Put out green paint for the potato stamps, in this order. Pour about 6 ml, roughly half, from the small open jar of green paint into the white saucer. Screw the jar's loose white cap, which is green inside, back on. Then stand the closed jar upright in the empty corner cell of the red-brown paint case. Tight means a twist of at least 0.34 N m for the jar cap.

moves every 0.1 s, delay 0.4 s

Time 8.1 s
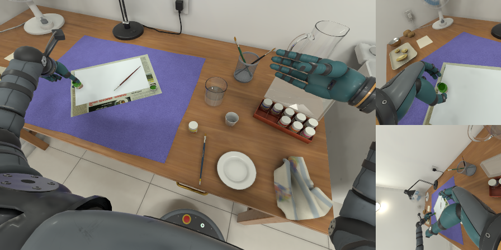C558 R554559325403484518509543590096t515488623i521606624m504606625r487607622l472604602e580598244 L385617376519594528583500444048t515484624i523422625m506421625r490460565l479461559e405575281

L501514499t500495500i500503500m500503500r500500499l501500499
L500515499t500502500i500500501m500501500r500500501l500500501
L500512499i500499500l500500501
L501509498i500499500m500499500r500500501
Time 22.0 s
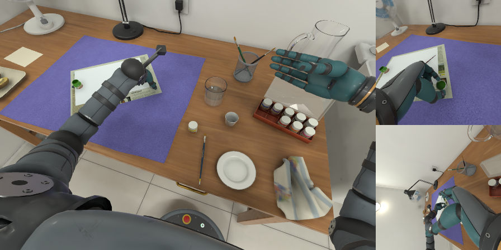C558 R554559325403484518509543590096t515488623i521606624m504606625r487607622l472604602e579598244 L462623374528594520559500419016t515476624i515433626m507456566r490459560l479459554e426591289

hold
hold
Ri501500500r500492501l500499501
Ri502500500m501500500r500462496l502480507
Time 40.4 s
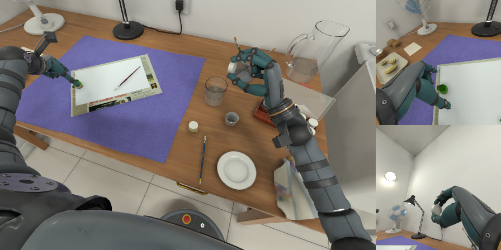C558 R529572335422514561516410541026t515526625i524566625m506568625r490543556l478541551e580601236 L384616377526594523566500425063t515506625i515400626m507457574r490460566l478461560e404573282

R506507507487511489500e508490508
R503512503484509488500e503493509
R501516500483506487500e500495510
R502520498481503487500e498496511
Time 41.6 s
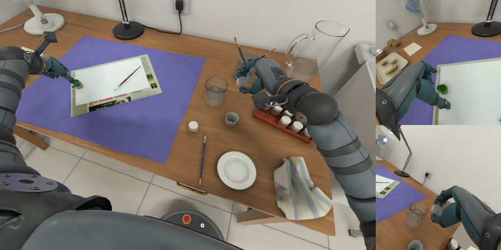C558 R541591340473585545497453588026t517526624i524567625m506568625r490543556l478541551e589589245 L384616377526594523566500425063t515506625i515400626m507457574r490460566l478461560e404573282

R521516469485502492500e507497492
R519513469488502494500e508497489
R516509472491501495500t499508498e508498489
R512505479493500497500
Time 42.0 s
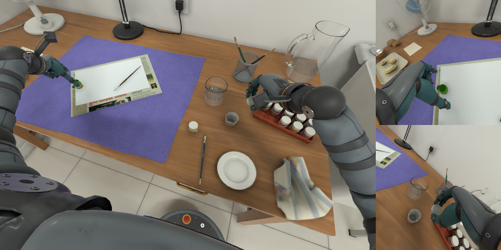C558 R550602331490598519497480598026t517526624i524567625m506568625r490543556l478541551e590587246 L384616377526594523566500425063t515506625i515400626m507457574r490460566l478461560e404573282

R507502487496500498500
hold
R501500498499500500500
hold
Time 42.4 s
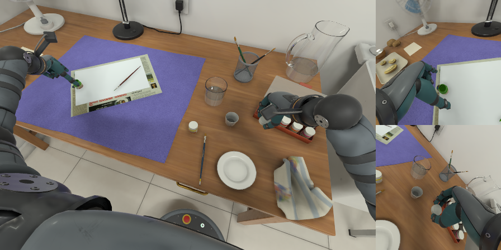C558 R558607318499600503498497600026t516526624i524567625m506568625r490543556l478541551e593586241 L384616377526594522566500425063t515506625i515400626m507457574r490460566l478461560e404573282

hold
hold
hold
hold
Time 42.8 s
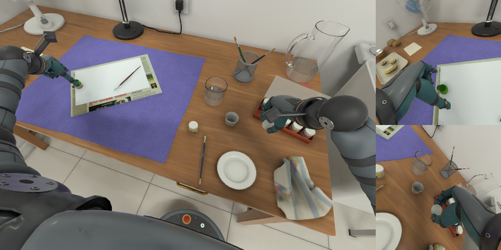C558 R559607316500600500498500600026t516526624i524567625m506568625r490543556l478541551e595585240 L384616377526594522566500425063t515506625i515400626m507457574r490460566l478461560e404573282

R501500499
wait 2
R501505499
R501512499
R501520498
R500527498
R500530499
R500529499
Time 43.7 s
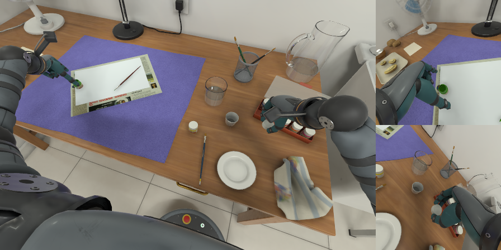C558 R560608316500600500498500600026t516526624i524567625m506568625r490543556l478541551e595585240 L384616377526594523566500425063t515506625i515400626m507457574r490460566l478461560e404573282

R501524499
R500518499
R500512499
R501508498
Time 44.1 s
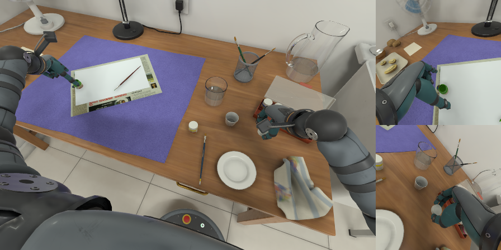C558 R559619316500600499498501600026t516526624i524567625m506568625r490543556l478541551e593589236 L384616377526594523566500425063t515506625i515400626m507457574r490460566l478461560e404573282

R501504499
R501502499
hold
hold
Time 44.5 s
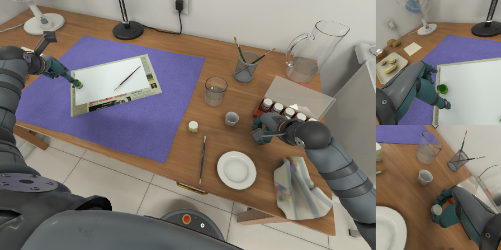C558 R559628316500600499498501600026t516526624i524567625m506568625r490543556l478541551e592592233 L384616377526594523566500425063t515506625i515400626m507457574r490460566l478461560e404573282

hold
Rt500504499i499498499m500498499
Rt499500500i500499500m500499500
Rt500499500i500501500m500501500
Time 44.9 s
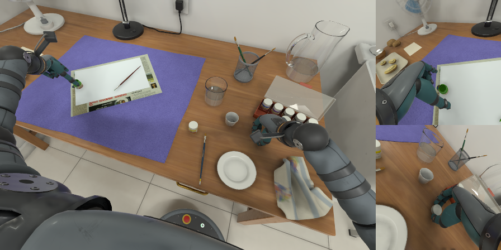C558 R560629316500600500498500600026t516526624i524567625m506568625r490543556l478541551e592592233 L384616377526594523566500425063t515506625i515400626m507457574r490460566l478461560e404573282

Rt500499500i500502500m500502500
Rt500498500i500503500m500503500
Rt500498500i500503500m500503500
Rt500493500i500508500m500507500r500499504l500500502
Rl500499503
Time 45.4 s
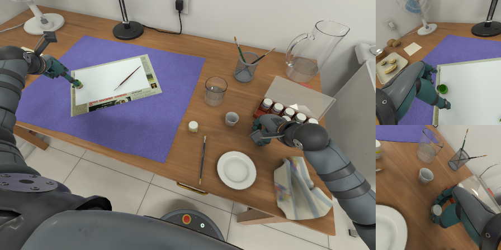C558 R560629316500600500498500600028t515525624i524567625m506568625r490543556l478541551e592592233 L384616377526594523566500425063t515506625i515400626m507457574r490460566l478461560e404573282

Rr500497504l501498506
Rm500501500r500499505
Rt500499500r500499505l500500503
Rr500500504l500500502
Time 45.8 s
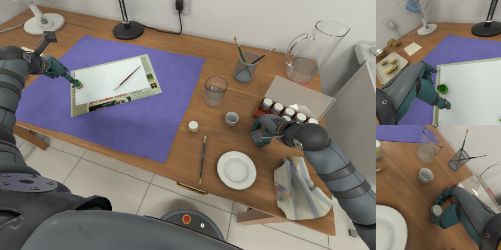C558 R560629316500600500498500600036t515522624i524572625m506573625r490542557l478541552e592592233 L384616377526594523566500425063t515506625i515400626m507457574r490460566l478461560e404573282

R500497499t500497500i500503500m500502500l500500502
R500491499
R500484498m500502500r500500501
R500476497
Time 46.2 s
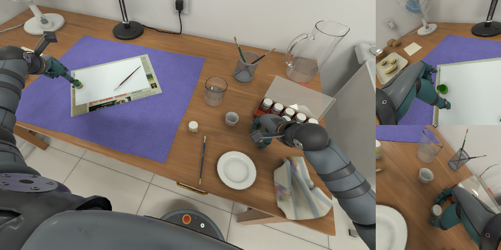C558 R560629316500600500498500600044t515517624i524577625m506577625r490540563l479540557e592592233 L384616377526594523566500425063t515506625i515400626m507457574r490460566l478461560e404573282

R496475493500497500500t500495500i500505500m500505500
R490479486500493500500t500490500i500510500m500510500
R484486478500489500500t500485500i500514500m500515500
R478492472500485500500t500483500i500515500m500517500
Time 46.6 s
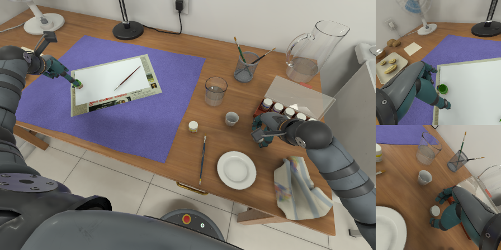C558 R559625316500600500498500600049t515515624i524579625m506579625r490540566l478540559e592591234 L384616377526594523566500425063t515506625i515400626m507457574r490460566l478461560e404573282

R474495468500483500500t500485499i499512500m500515500
R473496466500482501500t500491499
R474497467500482501500i500504499
R476497469499484500500
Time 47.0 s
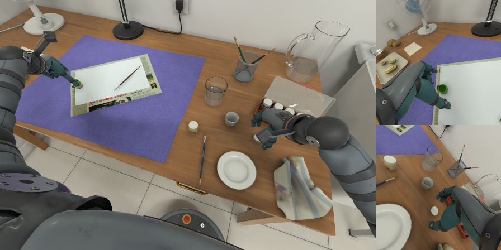C558 R555616310500600500488500599069t515505625i524590626m506589625r490540566l478540559e595588233 L384616377526594523566500425063t515506625i515400626m507457574r490460566l478461560e404573282

R481497475499487500500
R488498483500491500500i500501500
R493499490500495501500
hold
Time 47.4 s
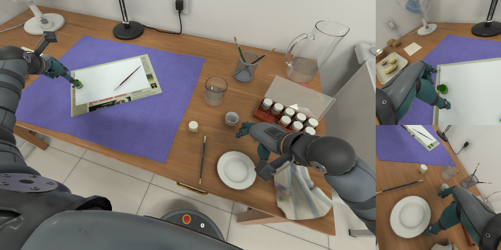C558 R543614296500600501462499592096t515490624i523602625m506604625r490540566l478540559e597587228 L384616377526594523566500425063t515506625i515400626m507457574r490460566l478461560e404573282

R500500499
R501500499500500500500
hold
Rt500499500i500502500
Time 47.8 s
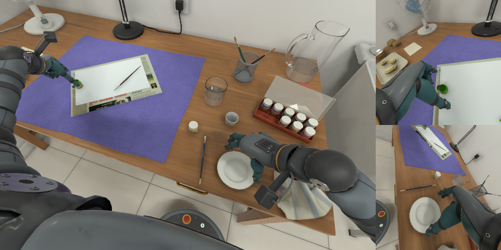C558 R537613288500600500449500586096t515490624i524604625m506604625r490540566l478540559e597587226 L384616377526594522566500425063t515506625i515400626m507457574r490460566l478461560e404573282

Rt500493497i499509496m500505498r500499505l501499501
Rt500484492i498516491m499513493r498509529l501499516
Rt501479487i498521486m498519488r496545547l497519540
Rt500482487i499519485m498519487r496579534l492562538
Rt500489491i499511489m499513490r496577506l488582507
Rr502545490l494559486
Rt497499498r502518491l499526481
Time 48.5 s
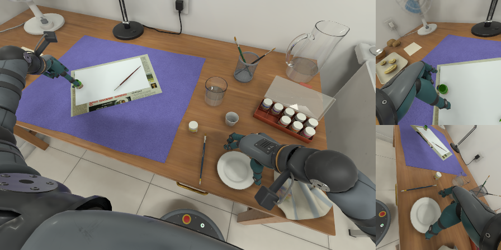C558 R537613288500600500448500586096t515482620i523610622m506610623r490540577l479538564e597587226 L384616377526594523566500425063t515506625i515400626m507457574r490460566l478461560e404573282

Rm500501499l501508491
R500503499t501505504i500494505m500495504r501497504l502499501
R500508498m500495504r500495504l501498503
R500515498t502504504i500494504m500495504r500495504
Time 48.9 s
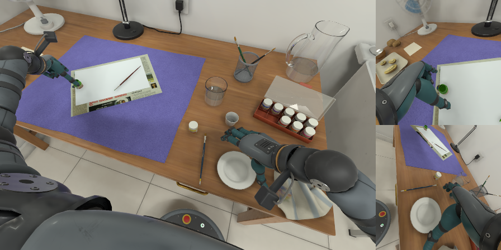C558 R537613288500600500448500586096t515464607i521629608m504629609r485625608l468616593e597587226 L384616377526594523566500425063t515506625i515400626m507457574r490460566l478461560e404573282

R500523497i500499501m500501500r500497502l501499502
R500525497t500502501i500498501m499500500r500496503l501497503
R500521497t500499500i500499501m500498502r500499501
R500516498t500502501i501500500m500499500r500498502
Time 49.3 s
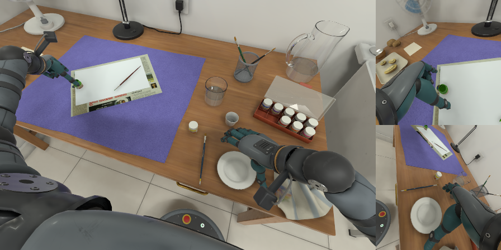C558 R536615288500600500448500586096t514467610i521625611m504626611r487627608l470621588e597587226 L384616377526594523566500425063t515506625i515400626m507457574r490460566l478461560e404573282

R500512499t500503501i500499501m500499500r500499501
R500508499t500501501m500498502
R500504499t500499500i499500500m500501500
R501502499t500502501i500499500m500499500
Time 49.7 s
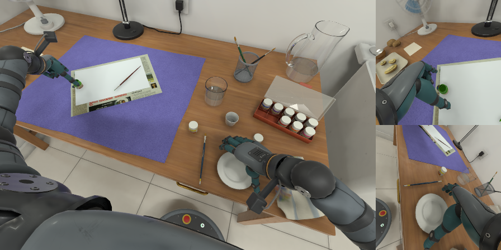C558 R536625288500600500449500586096t515469612i521623613m504625613r487623611l471618591e596590221 L384616377526594523566500425063t515506625i515400626m507457574r490460566l478461560e404573282

R501501499t500500499i500499501m500498502
Rt500500499i500500501m500500501
Rt500503502i500499501m500499500
Rt500505504i500497501m500499500
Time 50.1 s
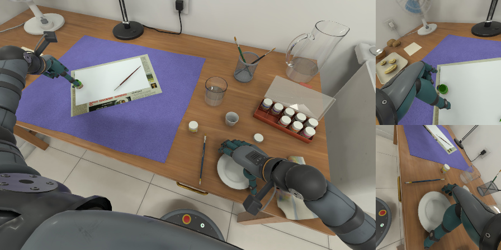C558 R536629288500600500448500586096t515471613i521622613m504623614r488622612l471618591e595591220 L384616377526594523566500425063t515506625i515400626m507457574r490460566l478461560e404573282

R500500499t500501501i500496502m500496503r500497502l500497503
R500502499t500500501
R501503499t500501501i500498502m500496503r500497502
Rt500501501i500501500m500500499
Rt500506502i500498501m500499500r500499501
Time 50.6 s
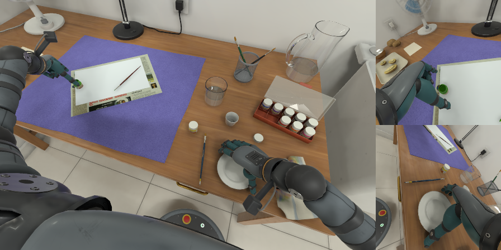C558 R536629288500600500448500586096t515474615i521620615m504622614r488622612l471618591e595591219 L384616377526594523566500425063t515506625i515400626m507457574r490460566l478461560e404573282

Rt500501501i500501500m500501500
Rt500503501i500498501m500499501
Rt500498499i500500501m500499501
Rt500503502i500495503m500496503r500495503l500495504
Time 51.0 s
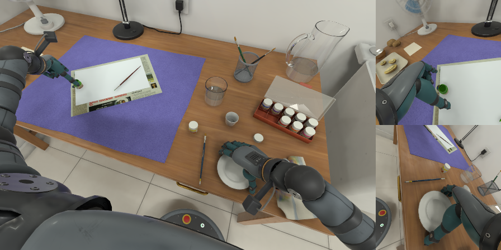C558 R536630288500600500448500586096t515476616i521618617m504618617r488618614l471615594e595591219 L384616377526594523566500425063t515506625i515400626m507457574r490460566l478461560e404573282

Ri501495503m500496503
Ri501494504m500495503r500495503l500495504
Rt500502501i500496503m500495503r500496503l500495503
Rt500502501i500500499m500495503r500496503l500496503
Rt500497498i500500499m500496503r500495503l500494504
Rm500495502r500494502l501496503
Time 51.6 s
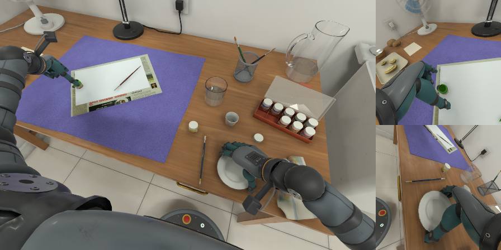C558 R536630288500600500448500586096t515480619i521614620m504615620r488614617l471611597e595591219 L384616377526594523566500425063t515506625i515400626m507457574r490460566l478461560e404573282

Ri500501500m500494502r500494501l501496502
Rm500494501r500495500l500496502
Rr500496500l500495502
Rm500495501r500501500l500495503
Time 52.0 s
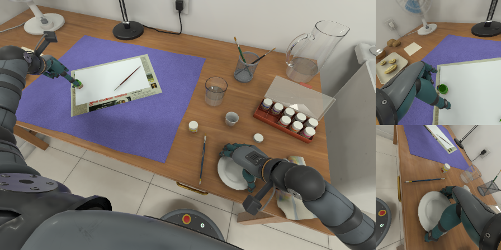C558 R536630288500600500448500586096t515480619i521612620m504610624r488609621l471606601e595591219 L384616377526594523566500425063t515506625i515400626m507457574r490460566l478461560e404573282

Rm500496501l500495502
Rl500495502
Rl500495501
Rl500493501
